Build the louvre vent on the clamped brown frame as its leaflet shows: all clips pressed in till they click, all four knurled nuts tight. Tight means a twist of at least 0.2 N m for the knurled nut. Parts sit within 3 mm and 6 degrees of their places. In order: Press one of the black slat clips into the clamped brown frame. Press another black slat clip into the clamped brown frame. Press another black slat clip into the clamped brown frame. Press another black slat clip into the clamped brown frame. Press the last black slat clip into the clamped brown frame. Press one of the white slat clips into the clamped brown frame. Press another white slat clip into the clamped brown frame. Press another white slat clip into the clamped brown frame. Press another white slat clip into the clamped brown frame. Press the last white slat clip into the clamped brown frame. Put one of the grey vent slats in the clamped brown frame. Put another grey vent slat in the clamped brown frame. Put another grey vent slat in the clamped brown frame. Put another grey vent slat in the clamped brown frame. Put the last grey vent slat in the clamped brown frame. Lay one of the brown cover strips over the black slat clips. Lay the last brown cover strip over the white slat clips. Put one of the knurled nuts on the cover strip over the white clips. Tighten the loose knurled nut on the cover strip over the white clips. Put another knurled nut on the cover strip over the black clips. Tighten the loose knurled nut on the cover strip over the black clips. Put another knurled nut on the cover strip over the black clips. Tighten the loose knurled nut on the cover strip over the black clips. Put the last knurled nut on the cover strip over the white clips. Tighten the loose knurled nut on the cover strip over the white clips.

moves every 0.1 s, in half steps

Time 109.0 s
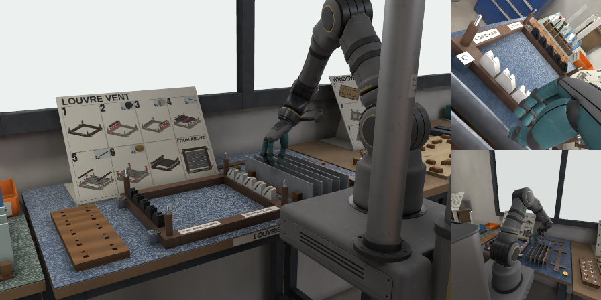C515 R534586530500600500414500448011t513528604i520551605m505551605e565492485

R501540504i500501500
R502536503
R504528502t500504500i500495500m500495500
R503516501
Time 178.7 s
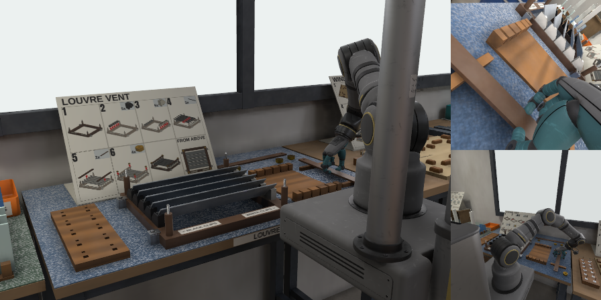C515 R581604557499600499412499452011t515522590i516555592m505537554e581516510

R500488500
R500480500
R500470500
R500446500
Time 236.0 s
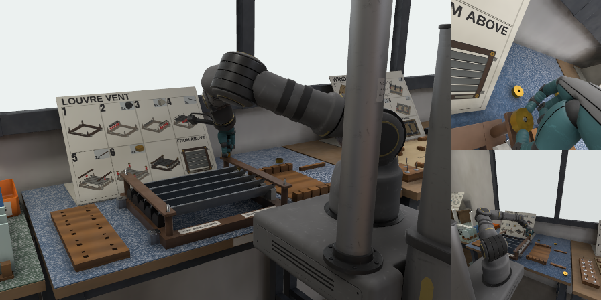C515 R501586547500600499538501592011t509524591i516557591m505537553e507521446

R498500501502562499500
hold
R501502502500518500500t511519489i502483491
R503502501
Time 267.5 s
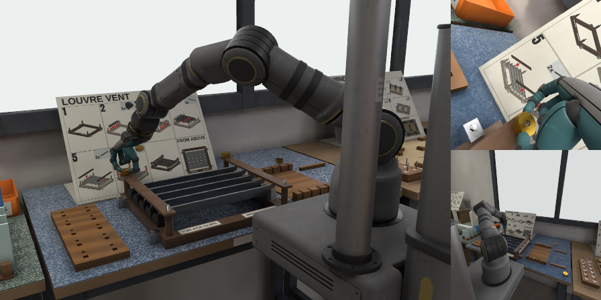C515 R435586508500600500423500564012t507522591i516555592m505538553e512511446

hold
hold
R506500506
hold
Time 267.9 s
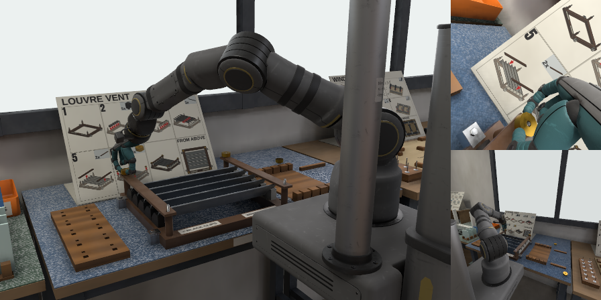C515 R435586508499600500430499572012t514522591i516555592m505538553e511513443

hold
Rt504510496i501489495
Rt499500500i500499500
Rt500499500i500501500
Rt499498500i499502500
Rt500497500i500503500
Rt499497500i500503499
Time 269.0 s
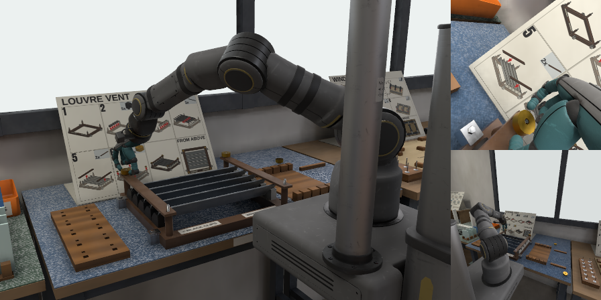C515 R435586509500600500431500572025t513514591i515565591m505537556e511513443

R501492502i499500500m500499504
R501482502m500499504
R504460502500502500500t500499500i500501500
R512438507i500501500e512480489
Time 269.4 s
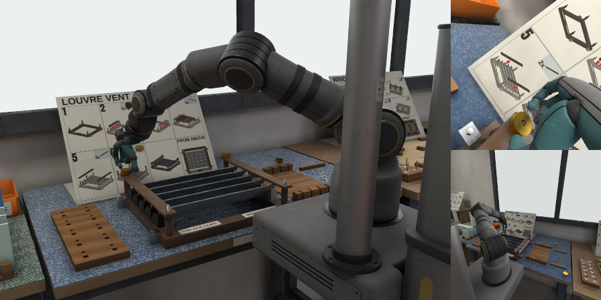C515 R436584509500600500431500572025t514513590i514565592m505536562e511512442

R535434520
R571450541500504500500
R606472564500506500500
R626488576500508500500
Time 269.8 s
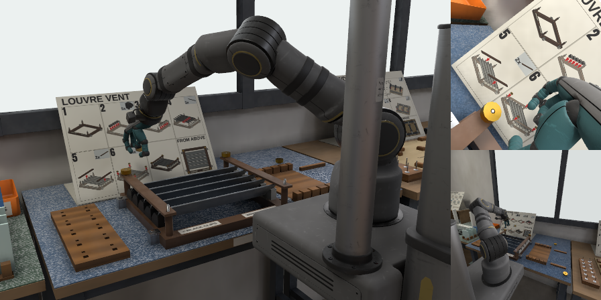C515 R442576512500600500432500573026t514513590i514566592m505536562e516505443

R638496583499508498500
R641498583499508498500e555450545
R641500583499508498500
R641500583500508500500
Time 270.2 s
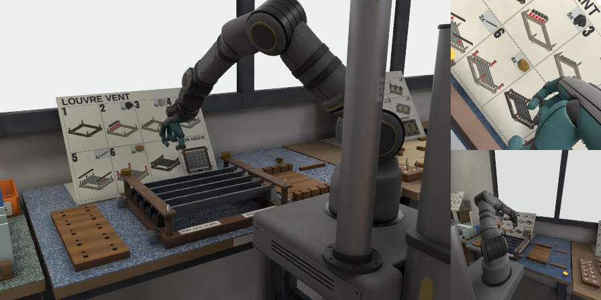C515 R467575528500600500436500577026t514513590i514566592m505536562e526496450

R641500583500508500500
R640498582500508500500
R628502575499508498500
R611510565499508498500
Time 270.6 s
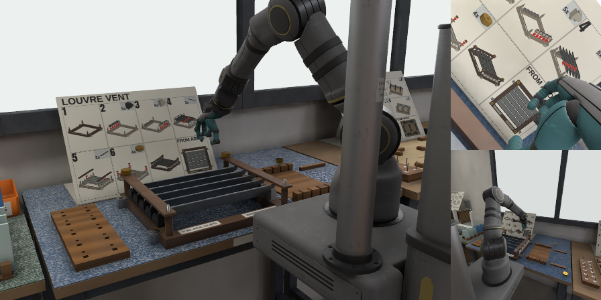C515 R487575539499600500439500579026t514513590i514566592m505536562e536490459

R580520547e518500534
R548528528
R521528513
hold
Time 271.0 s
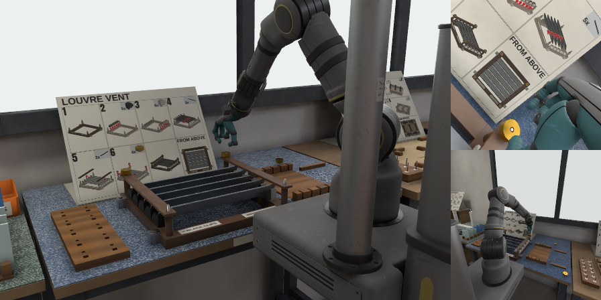C515 R500579547500600500441500581026t514513590i514566592m505536562e538491464

hold
hold
hold
R500506500500496500500
R500512500500490500500
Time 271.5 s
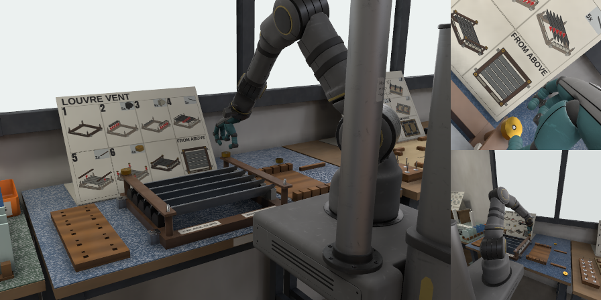C515 R500580547500600500441500581026t514513590i514566592m505536562e538491465

R503518501500486500500
R503520501500484500500
R503526501501488502500
R502530499t500502500i500497500
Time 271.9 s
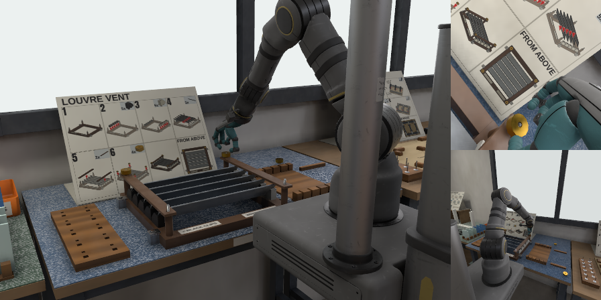C515 R500583547500600500435500576026t514513590i514566592m505536562e539492468

R501524502t500505500i500495500
Ri500495500
R501504502i500495500
Ri500495500
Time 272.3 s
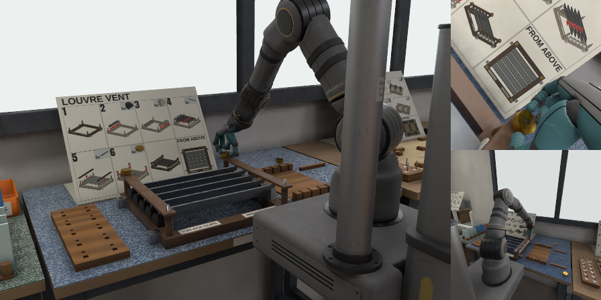C515 R500586547500600500434500575018t513517590i514560592m505536562e540492470

Rt501502500i501495500
Rt501503500i500499500
Rt501504500i500501500
Rt500504500
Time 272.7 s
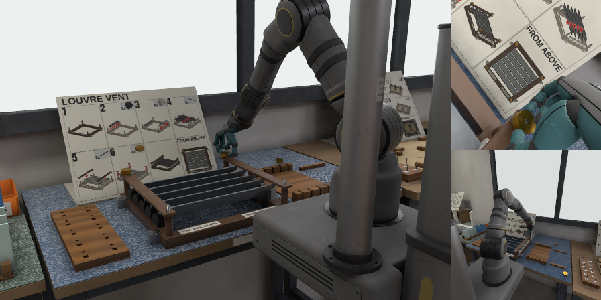C515 R500586547500600500434500575014t514520591i514558592m505536562e540492470

Rt500504500
R500500500500504500500t500501500i500499500
R500500500499530498500t500505498i501492497m500500499
R500502500499560498500t501512494i503485493m500500497
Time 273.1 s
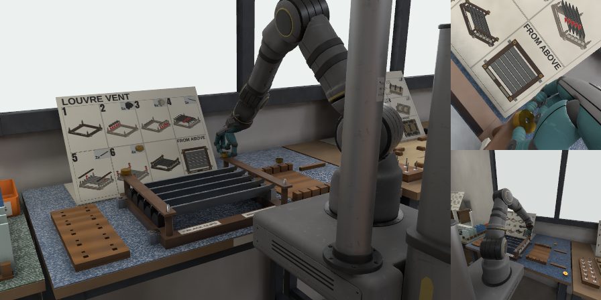C515 R500587547500600500440500580011t514523590i514557591m505536562e539492469

R500504500499582498500t502517492i504482490
R500500500500588500500i503483491m500500497
R500498500503566501500t504518492i501482491m500500497
hold
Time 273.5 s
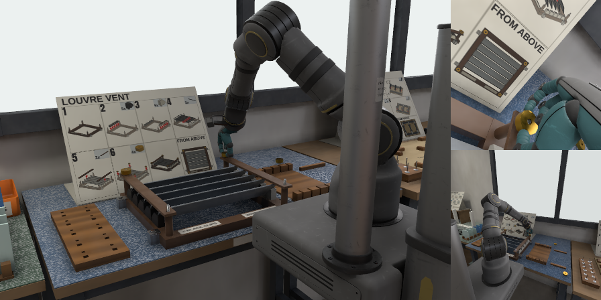C515 R499587547500600499475501597011t509523590i517557591m505536558e523499457

R504498502t508518491m500500497
hold
R507498503500504500500
Rt510518491m500500498
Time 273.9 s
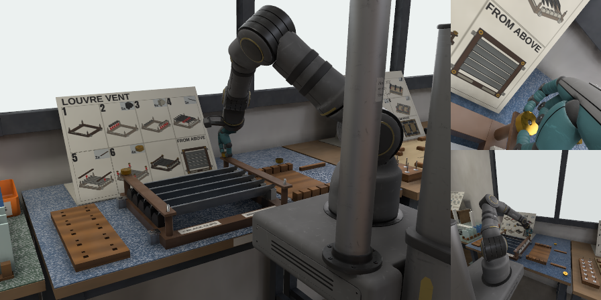C515 R499587547500600500481500598011t508523590i516557591m505536556e521501455

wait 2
Rt505510496i500490496
Rt499500500i500499500m500500501
Rt499499500i500501500
Rt499498500i500502500
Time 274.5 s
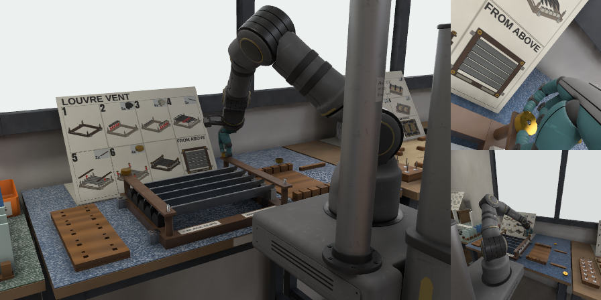C515 R499586547500600500482500598012t509522591i516557592m505536554e521501454

Rt499498500i500503500
Rt499497500i500503500
Rt501493500i499506500m500500503
Rt503494500i498505500m500500505
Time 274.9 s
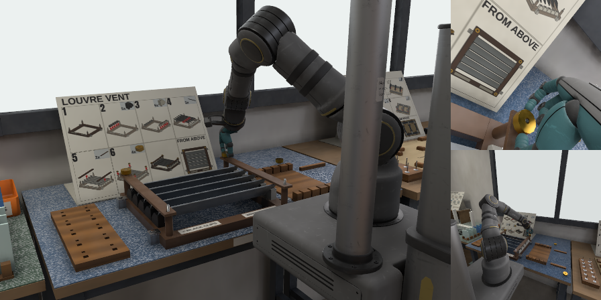C515 R500586547500600500483500598018t508518591i516561592m505536556e521501454

Rt504496500m500500505
Ri498501500m500500504
R500494500t502500500e496504493
R500484500m500500502
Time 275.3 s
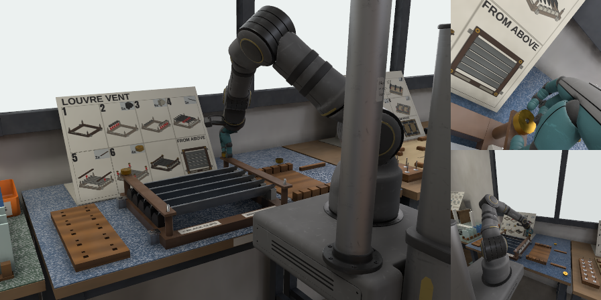C515 R500586547500600500483500598024t512514591i514565592m505536561e520501454

R500468500t501500500
R501448502
R501442502
R503448501
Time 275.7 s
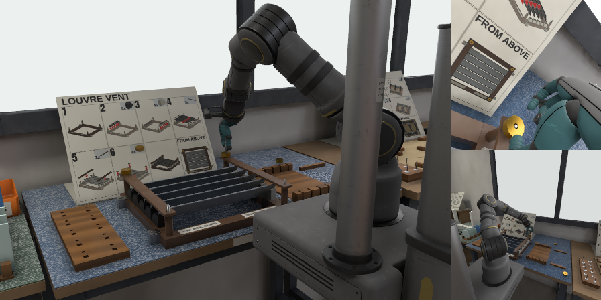C515 R500580547500600500482500598024t513514591i513565592m505536562e521500451

R503464501
R503480501
hold
hold
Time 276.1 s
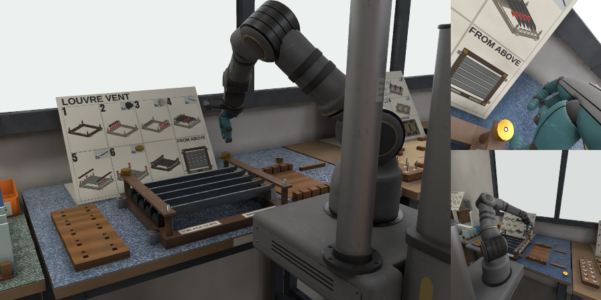C515 R500575547500600500482500598024t513514591i513565592m505536562e522499450

hold
hold
Rt501498503i500503504m500500504
Rt501492510i501511511m499504519
Rt502484513i502519512m499523536
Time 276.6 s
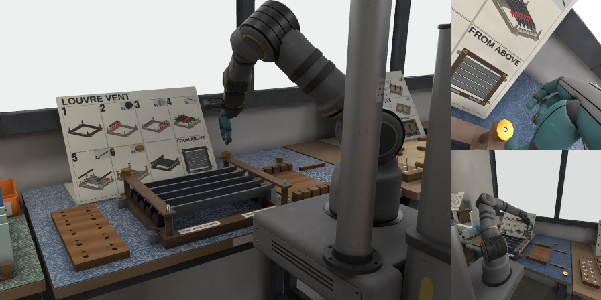C515 R500575547500600500483500598033t514509598i514573601m505537575e522499450

Rt501479509i504519507m500544537
Rt499484503i505509502m501544522
Ri505504499m501532506
Rt498496499i503502500m501516500
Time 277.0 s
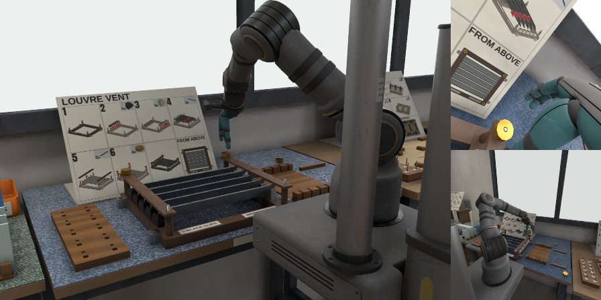C515 R500575547500600500483500598081t513491604i519587604m505585606e522499450

hold
R502500503t499502501i500494501m500496500
R508498509t500509501i500487501m500489500
R518498519t500512501i500486501m500489500
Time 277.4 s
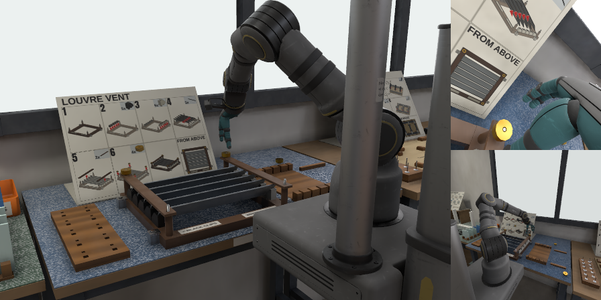C515 R501575547500600500483500598074t513494604i520579605m505581605e522499450

R536498539t500511501i500488500m500489500
R555500560t500509500i500488500m500488500
R578504583t500505499i500494500m500488500e526498577
R595510597t500503498i500495500m500495500e532504594
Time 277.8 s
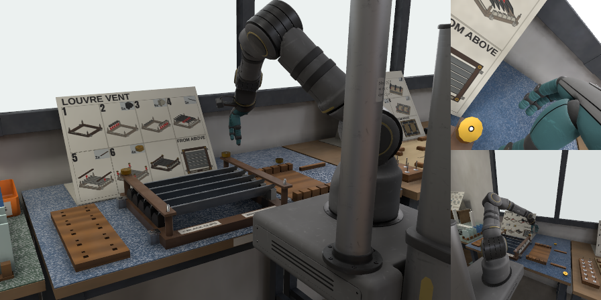C515 R510575557500600500483500598049t513505605i520567605m505567606e524499458

R605518608500498500500t500507500m500496500e537514605
R610524612t500502500i500497500m500497499e542526609
R611530613t501513499i500492499m500491498e546536611
R610534612t500502500i500499500m500499500e550548609
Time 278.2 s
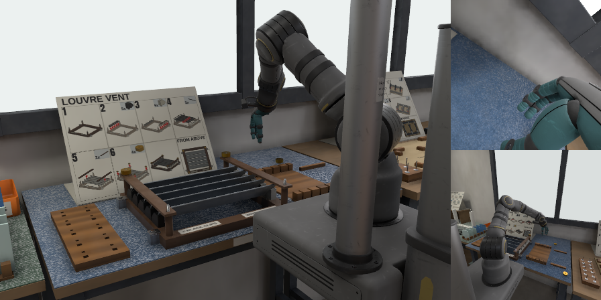C515 R527579575501600499482501598035t513514605i520561605m505561604e530502475

R603540606501498502500e552556602
R594548596t499499500m500504501
R574560573i500502500
R551570550
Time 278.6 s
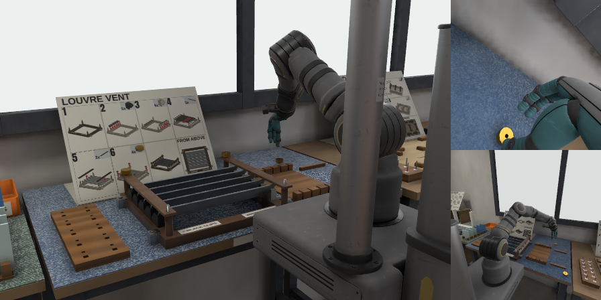C515 R540586589500600499481501598038t513513605i520564605m505564605e539512491

R529566529t500501500
R516550516
R507530507
hold
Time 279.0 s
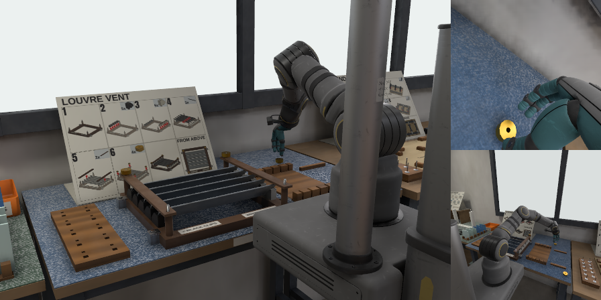C515 R544595593500600500481500598038t513514605i520565605m505565605e542518497

R500504500
hold
hold
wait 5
R500506500
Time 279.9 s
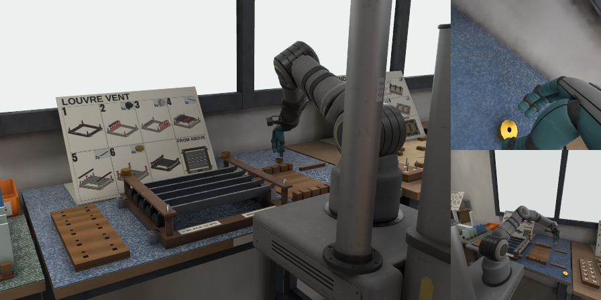C515 R544596593500600500481500598038t513514605i520565605m505565605e542518497

R502516499
R503526501
R503532501
R503532501
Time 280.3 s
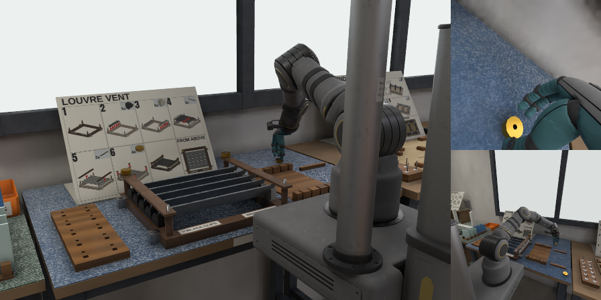C515 R544600593500600500481500598038t513514605i520565605m505565605e542519498

R502528499t500503500i500497500m500497500
Rt500505500i500495500m500495500
R500508500t500505500i500495500m500495500
Rt500505500i500495500m500495500
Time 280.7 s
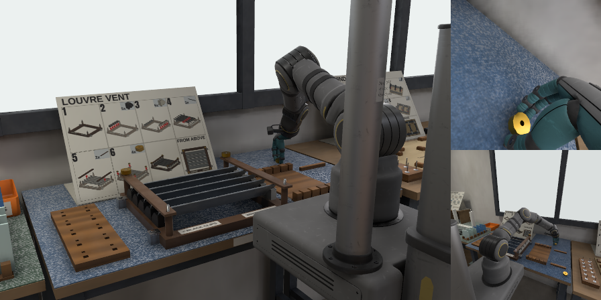C515 R545603593500600500481500598029t513518605i520560605m505560605e543521498

Rt500505500i500495500m500495500
Rt500503499i500498499m500498499
Rt501512497i499494499m500494498
Rt501516495i499493498m500493497
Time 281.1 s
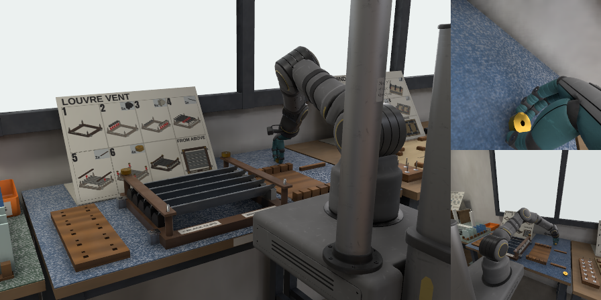C515 R545603593500600500481500598021t513523604i520556605m505557605e543521498

Rt501517495i499491498m500491497
Re513492501
Rt501514496e529484504
Ri499494498e543478507
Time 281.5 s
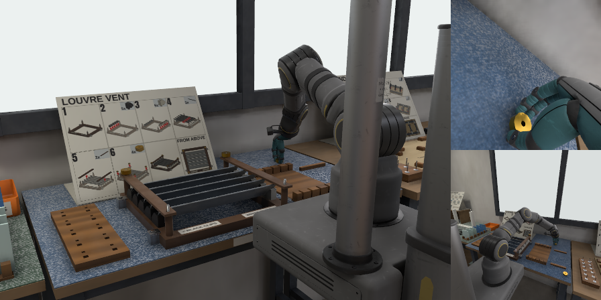C515 R545603593500600500481500598020t513523604i520555605m506556605e544520499

Rt501512497m499493498e549478508
Rt501509498i500497499m499495499e549482508
Rt501508498e546486507
Rt500506499i500498500m500497499e545488506
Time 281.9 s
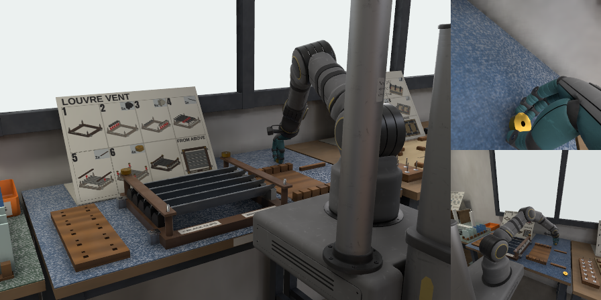C515 R545603593500600500481500598020t513523604i520555605m505556605e552517500

R500494500
R500486500t500505499e523488499
R498472497t500505499
R497454492500498500500t500504499i499499499
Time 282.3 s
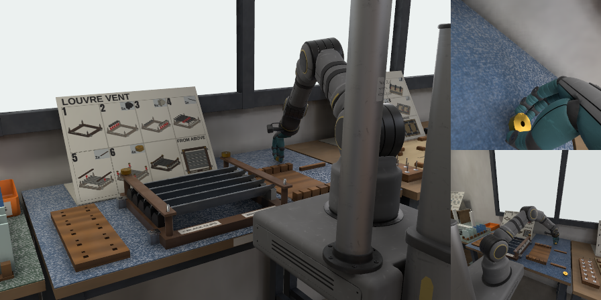C515 R544600593500600500481500598021t513522604i520555605m505557605e557515500

R492430484500494500500m500497499
R486402476500492500500t500504499i500499500m500498499
R479386459500488500500t500505499i500498500m500497499
R471380443500486500500t500507499i500497500m500496499
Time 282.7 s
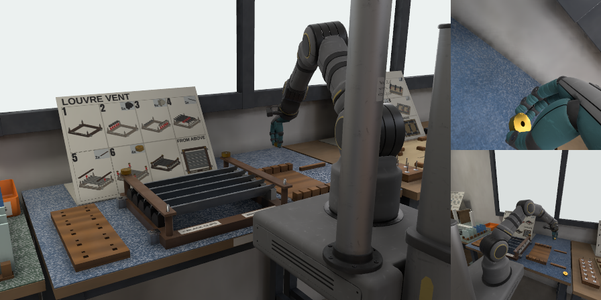C515 R542585588500600501476499597021t513522604i520556605m505557605e557506494

R459400414500486500500t500509498i499496499
R444430388497486499500m500495498
R431462366497486499500t500509498i499495499m500494498
R425484353497486499500t500508498i500496499
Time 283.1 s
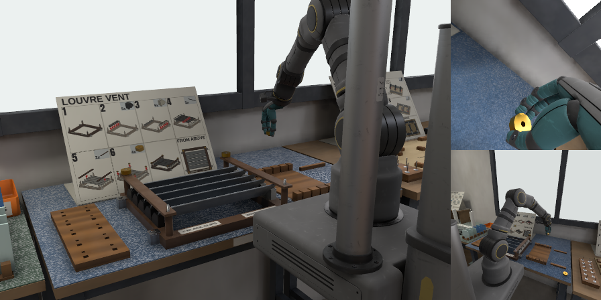C515 R533574570500600501469499595020t513523604i520555605m505556605e556492480

R422494350498484501500t500507499m500495499
R421498348498484501500t500506499i500498500m500496499
R421500348498486501500t500506499
R421502348497486499500t500505499i499499500m501497499
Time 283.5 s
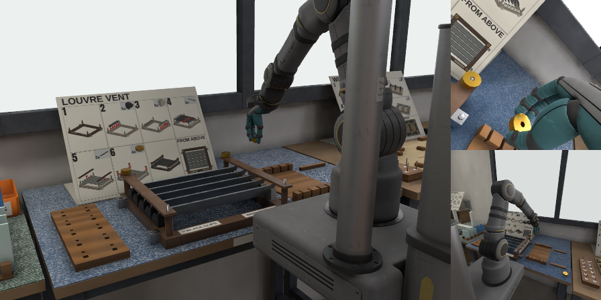C515 R520573545500600501461499592021t513522605i520555605m505556605e557484463

R420502346497486499500t500503499m501498499
R420500346497486499500i500499499
R418500347498486501500t500502500
R420500349500486500500i500500499
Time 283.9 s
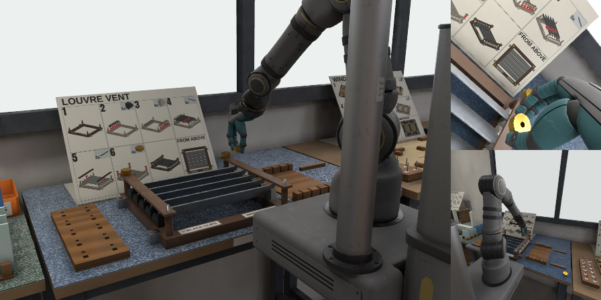C515 R507573520500600500454500589022t512521605i520555605m506556605e561480451

R420500349500486500500t500505499i499499500m499497499
R421500351500486500500t501507498
R421500351498486501500
R421500351498486501500i500498500
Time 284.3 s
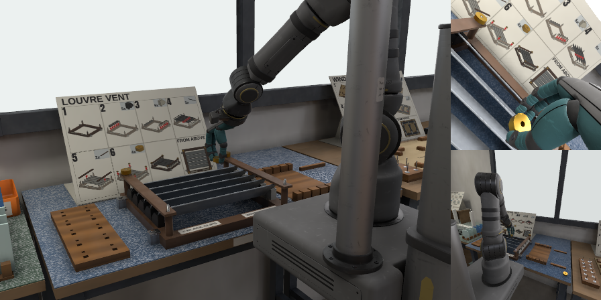C515 R494573496500600500447500585021t513522604i520556605m505557605e566480446

R422500350498486501500t500506499i500497499m500496499
R424500349500486500500t500507499i500496499m500495499
R427500349500486500500
R427500349498486501500
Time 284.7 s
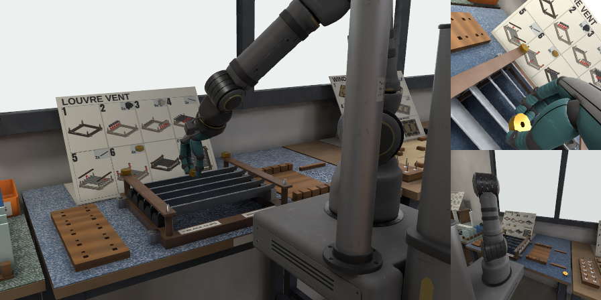C515 R481573471500600501440499580021t513522605i520555605m505556606e562480444

R431502358498486501500t500506499i499498500m500497499
R438504373498486501500t500504499i500499500
R455514405m501498499
R475522445t499503499
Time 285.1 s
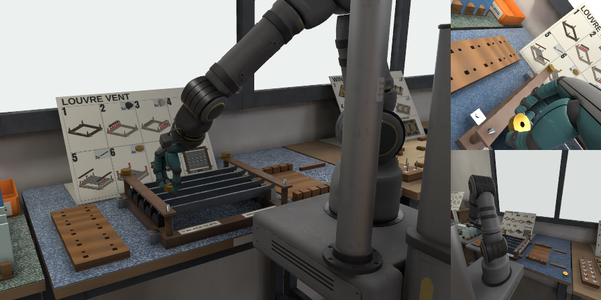C515 R471575451500600501435499576021t513522605i520555605m505556605e554481442

R489524476497498499500t499502499i500500499
Ri499500500
R500506500t500503499
Rt501508499i499498500m499496499
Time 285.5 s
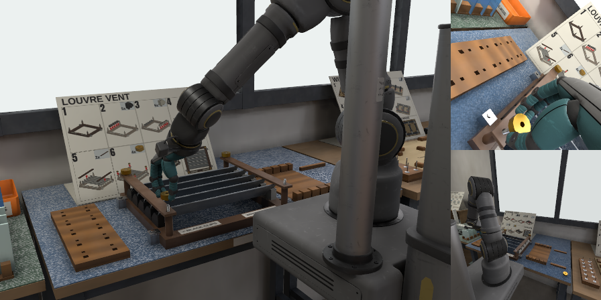C515 R470578449500600500435500576022t512521604i520556605m506556605e551482441

Rt501510498i500496499m499495498
Rt501510498
Rt501508498
Rt501507499m500496499
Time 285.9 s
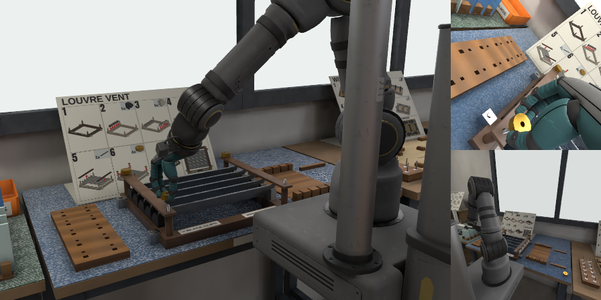C515 R471578449500600500435500576021t513522604i520555605m505556605e551482441

R501498504t500506499i499498500
hold
Rt500505499m500497499
Rt500504499i500498499
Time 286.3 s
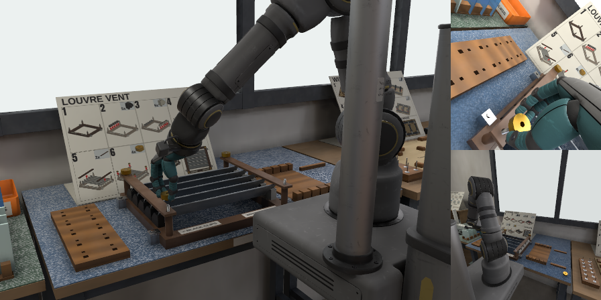C515 R471577449500600500435500576021t513522605i520555606m505556605e551482441

Rt500503499i500499499m500498499
Rt500502499
hold
R502500503t500507499i500498500m500496499
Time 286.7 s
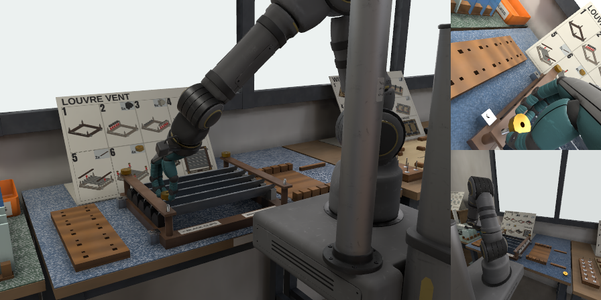C515 R471577449500600500435500576022t513521604i520555605m505556605e551482441

R502506503501500502500t501512497i500496499m500495498
R501514502t501513497i499495499m500494498
R503520501t501511497i499495499
R503522501502500499500t500509498i499496499
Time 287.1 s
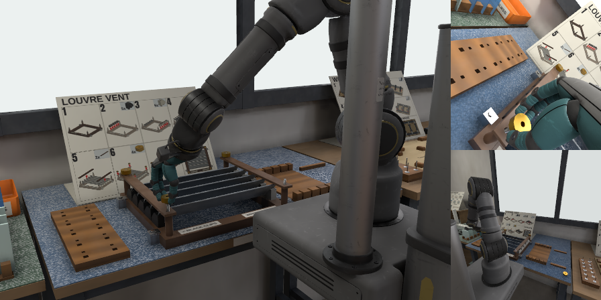C515 R471580449500600500434499576020t513523604i520555605m505556605e550482441

R501522502m500495498
R501518502500510500500t500508498i500497499
R499514503500548500500t500507499m500496499
R499506503500580500500t500506499i500498500e447522478
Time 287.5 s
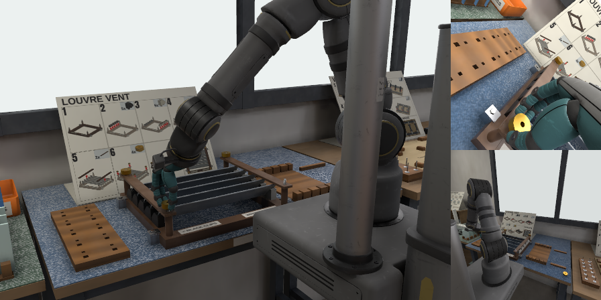C515 R471583449500600501445499584021t513522605i520555605m506556605e546483441

R501504502500574500500
Rt501506499
Rt502505499i500499500m500497499
Rt502504499m500497499
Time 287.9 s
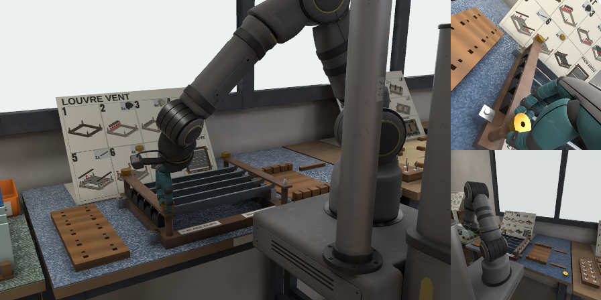C515 R471583449500600501469499595021t512522605i520555605m506556605e540486438

Rt501503500i499500500m500498500
R501500502500500500500t501502500
Rt500501500i500499500m500499500
Rt500500499i501500500m500500499
R501498502t500499500i501501500m500501500
Rt500498500i500502500m500502500
Rt500498500i500502500m500502500
Rt500497500i500503500m500503500
